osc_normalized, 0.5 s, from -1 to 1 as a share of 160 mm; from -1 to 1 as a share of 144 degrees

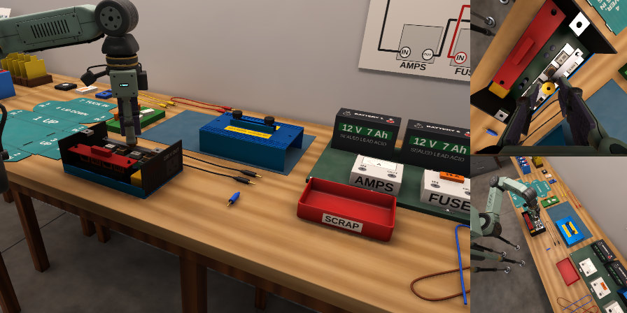R 571 -4 887, 0 0 -100, 76 66 0, 36. Base. Camera 9 -541 1209, 80 39 -45, 45 -89 3

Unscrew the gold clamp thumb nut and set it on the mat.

[0.003, -0.001, -0.073, 0.000, 0.000, 0.000, 1.00, 0.000, 0.000, 0.000]
